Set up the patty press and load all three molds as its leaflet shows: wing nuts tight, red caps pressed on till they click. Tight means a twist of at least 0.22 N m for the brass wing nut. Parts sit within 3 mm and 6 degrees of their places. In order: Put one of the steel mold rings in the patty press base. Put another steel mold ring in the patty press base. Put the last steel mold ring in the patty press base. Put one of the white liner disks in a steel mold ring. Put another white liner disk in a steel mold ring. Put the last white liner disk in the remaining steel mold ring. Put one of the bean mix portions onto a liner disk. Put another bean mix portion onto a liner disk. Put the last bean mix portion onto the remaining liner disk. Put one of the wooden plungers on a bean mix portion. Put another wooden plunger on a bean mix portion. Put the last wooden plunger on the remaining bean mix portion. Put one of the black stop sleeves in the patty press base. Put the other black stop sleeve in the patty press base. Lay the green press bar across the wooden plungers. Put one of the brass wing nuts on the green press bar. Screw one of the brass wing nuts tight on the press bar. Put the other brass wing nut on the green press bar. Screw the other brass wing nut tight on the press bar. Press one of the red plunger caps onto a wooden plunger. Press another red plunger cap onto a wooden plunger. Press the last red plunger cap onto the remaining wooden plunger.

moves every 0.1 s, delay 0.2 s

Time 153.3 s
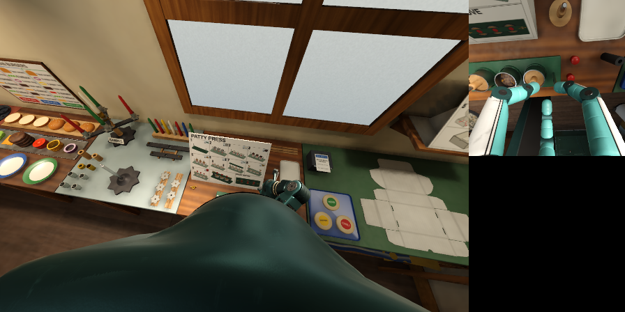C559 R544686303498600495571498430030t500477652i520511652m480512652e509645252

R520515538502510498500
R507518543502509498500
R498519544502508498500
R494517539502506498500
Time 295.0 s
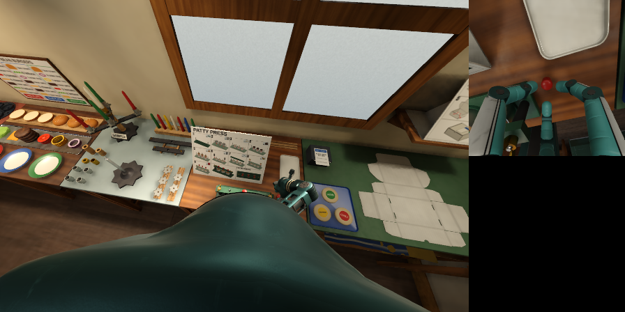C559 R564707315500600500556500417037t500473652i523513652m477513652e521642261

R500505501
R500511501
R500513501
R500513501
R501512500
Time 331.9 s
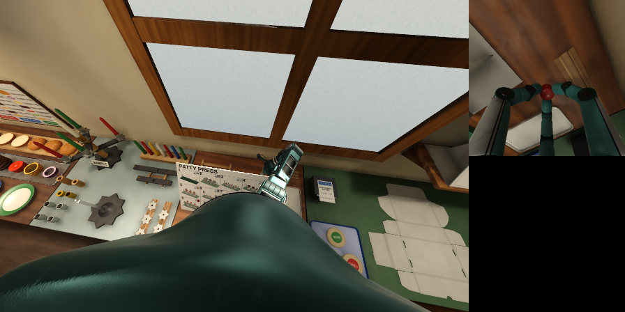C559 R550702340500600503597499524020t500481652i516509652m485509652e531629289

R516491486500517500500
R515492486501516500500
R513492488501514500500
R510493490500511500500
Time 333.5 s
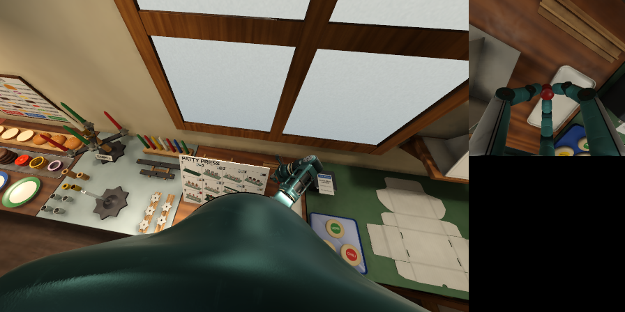C559 R562695329501600504598499482020t500481652i516509652m485509652e532634275

B455500501
Rt500507497i492494496m507495497 B467500501
B481500500
hold
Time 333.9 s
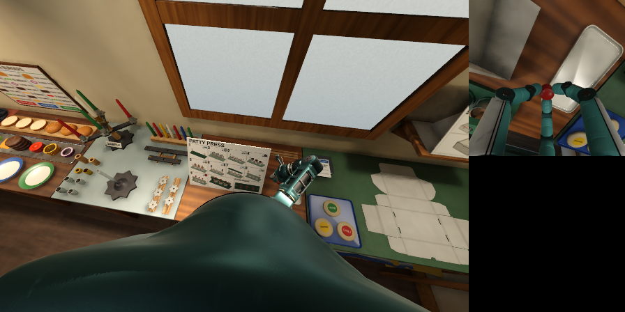C559 R562695330501600505598500482020t500481652i516509652m485509652e533634278

hold
hold
hold
hold
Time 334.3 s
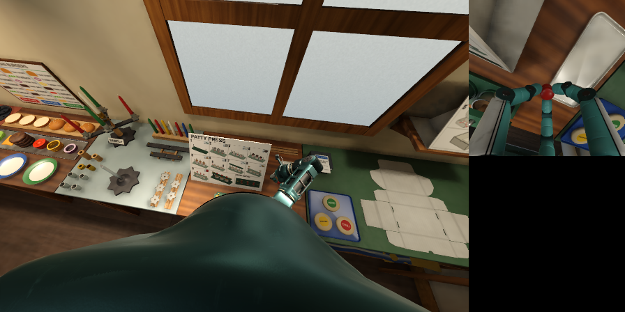C559 R562695330501600505598499482020t500482652i516509652m485509652e532634277

hold
hold
hold
hold
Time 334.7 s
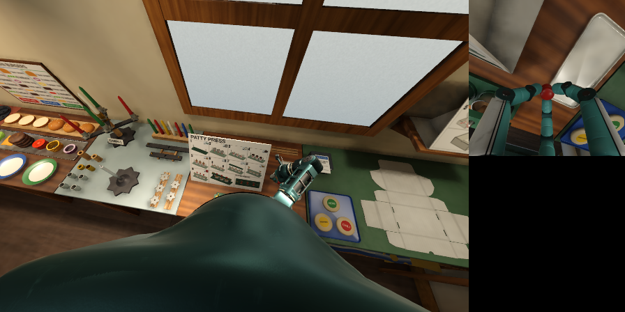C559 R562695330501600504598499482020t500482652i516509652m485509652e532634277

R493498494500505500500
R485495485500510499500
R474491477500513499500i491494496m508494496
R466486472500516499500i492494496m508495496
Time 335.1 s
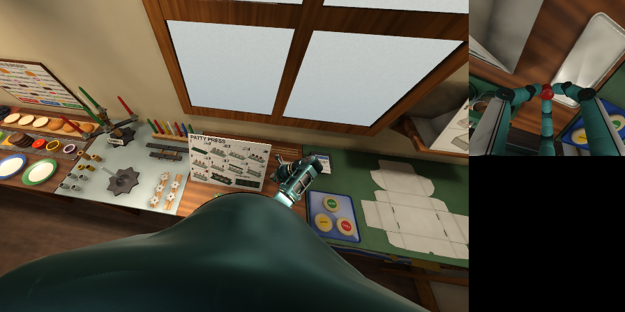C559 R561695328501600504598500479020t500482652i516509652m485509652e531635275

R463484469499517499500i491494495m508494496
R463484468499516500500t500508496i490493494m510494495
R466486466499515500500t500509496i489492494m511493495
R469488466499514500500t500510496i488492494m512492494
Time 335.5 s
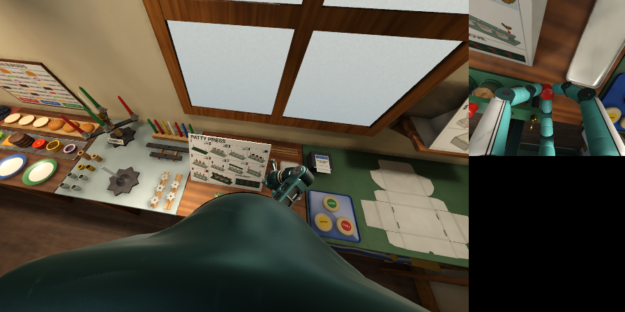C559 R546688315504600503589497455020t500482652i516509652m485509652e512644257

R475490470499511500500i488492494m511492494
R481493478499508500500i488492494m511493494
R490497489499505500500i488492494m511493494
Ri488492493m511493494
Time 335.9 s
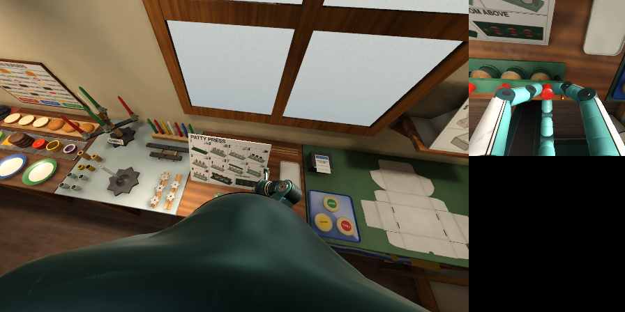C559 R534683303505600501580497440020t500482652i516509652m485509652e502645246

hold
Rt500506497i492494496m507495496
Ri492494496m507495496
Ri492494496m507495496
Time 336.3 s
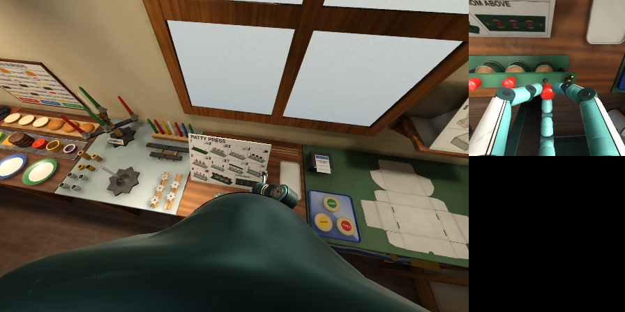C559 R532683300505600500577496437020t500482652i516509652m485509652e499645243

Ri492494496m507495496
hold
hold
R499506500498500499500
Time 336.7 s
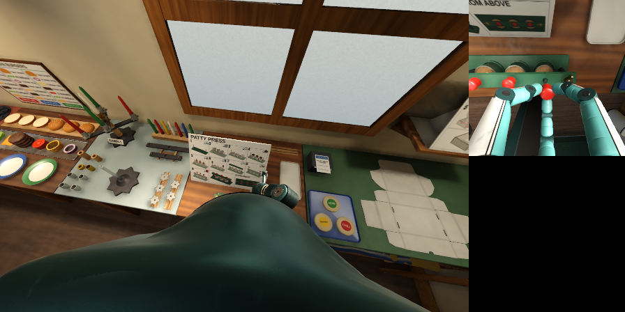C559 R532683300505600500577496437020t500482652i516509652m485509652e499645243

R499512500496500499500
R499514500497500499500
R499513501498500499500
R499513500
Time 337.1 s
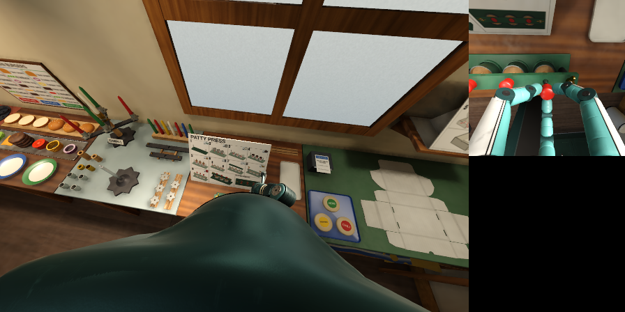C559 R531687300506600496577493437020t500482652i516509652m485509652e499645243

R499511500
R500509500
R500507500
R500504500
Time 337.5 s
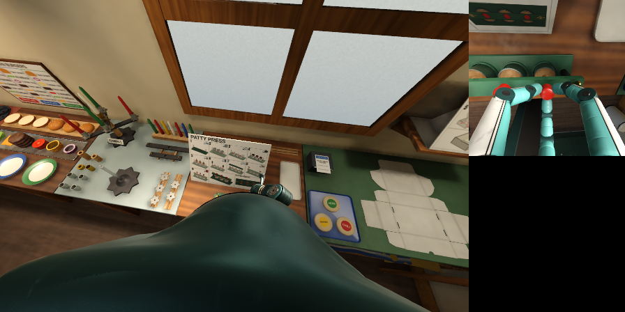C559 R531691300507600495577492437020t500482652i516509652m485509652e499645242

Rt500507497i491494495m508494496
Rt500508497i490493495m509494496
Rt500509496i489492494m511493495
Ri488492493m512492494
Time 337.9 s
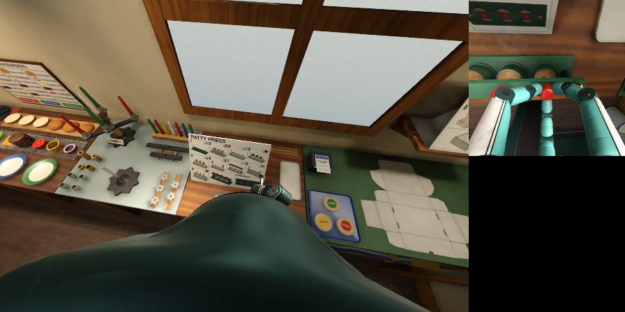C559 R531693300507600496577492437020t500482651i516509651m485509652e499645242

R500500500i488492494m512492494
R500498500i488492494m511492494
R500497500i488492494m511492494
Rt500506498i492494496m507495497
Rt500507497i491493495m508494496
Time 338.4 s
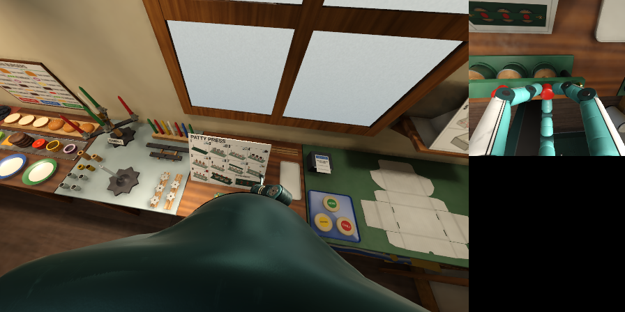C559 R531692300507600495577492437020t500482651i516509652m485509652e499645242

Rt500508496i489493494m510493494
R500499500t500510495i488492493m512492493
Rt500507497i491494495m509494495
Rt500502499i497498499m503498499
Rt500499500i501500500m499500500
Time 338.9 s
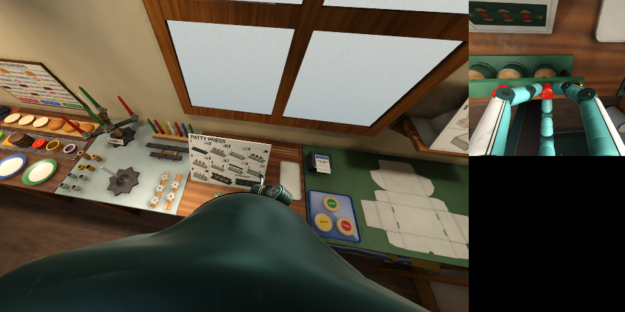C559 R531692300507600495577492437020t500482651i516509652m485509652e499645242

Rt500498500i501501500m499501500
Rt500498500i502501500m498501500
Rt500498500m498501500
Rt500495500i505503500m494504500
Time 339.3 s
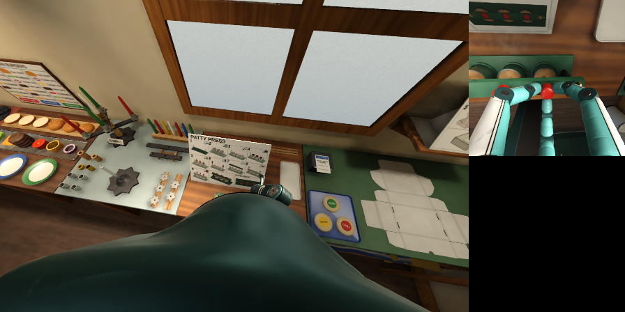C559 R531692300507600496577492437024t500480652i518510652m483510653e499645242

Rt500495500
hold
hold
R500498500
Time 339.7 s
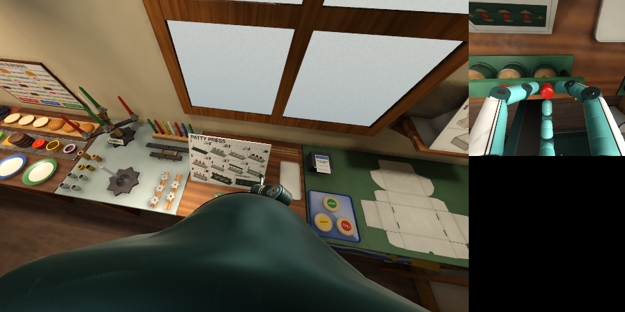C559 R531692300507600495577492437034t500475652i522513652m478513652e499645242

R500488501500503500500t500499501
R501476504500507500500
R506469514500510500500
R511466525500512500500
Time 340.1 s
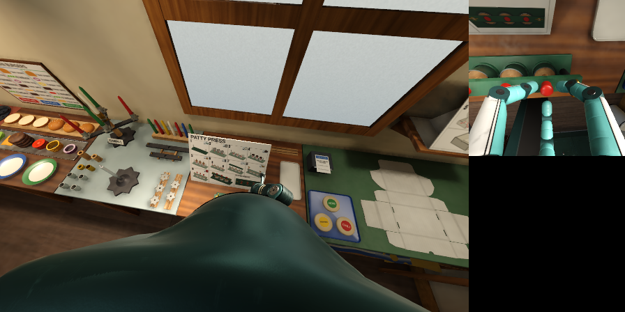C559 R531688300507600495575492435037t500474652i523513652m477513653e499645242

R514467531500512500500
R514469532500512500500
R512475527500510500500
R508482519500507500500
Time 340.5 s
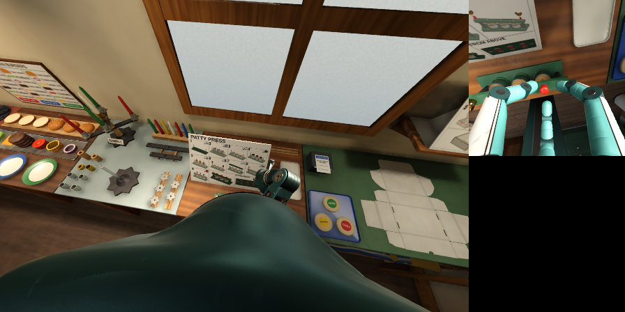C559 R536673311506600494562492422037t500473653i523513652m477513653e507645252

R504490509
R501496503
R500500500500500500500
hold
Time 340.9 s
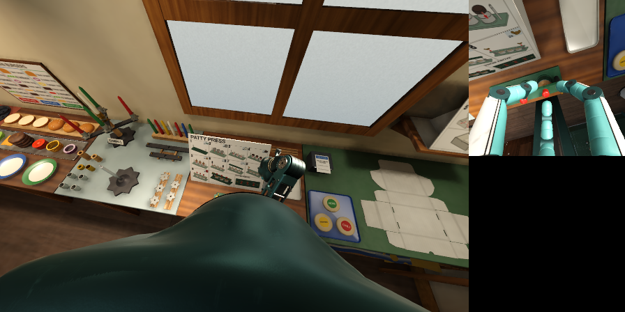C559 R539667318506600494555491417037t500473653i523513652m477513653e513643261

hold
hold
hold
hold
hold
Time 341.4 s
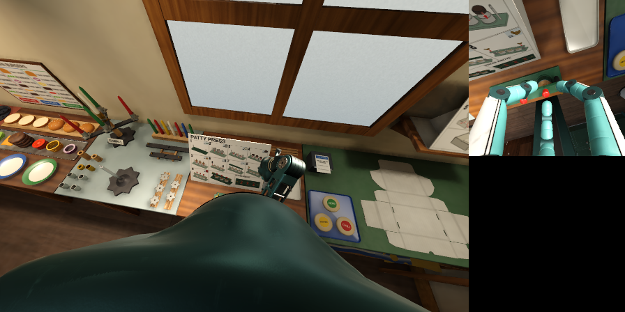C559 R539667318506600493555491417037t500473653i523513652m477513653e513643262

hold
hold
hold
hold
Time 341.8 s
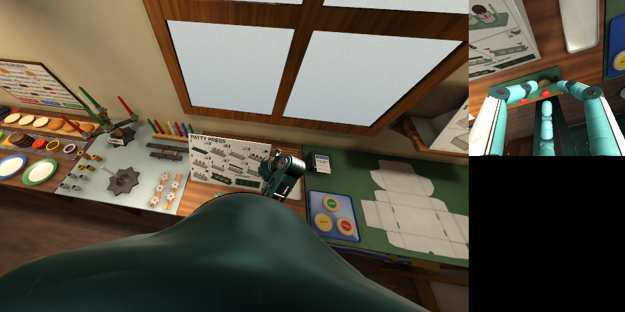C559 R539667318506600494555492417037t500473653i523513652m477513653e513643262

hold
hold
hold
hold
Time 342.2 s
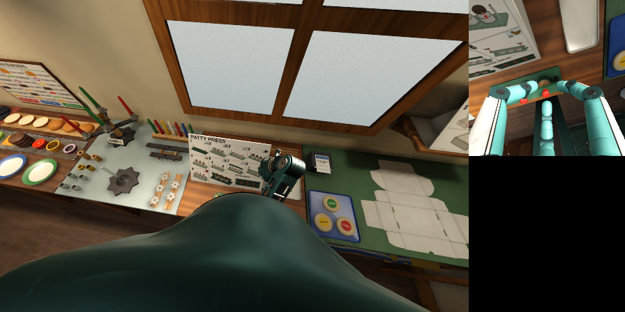C559 R539667318506600494555492417037t500473653i523513652m477513653e513643262

done
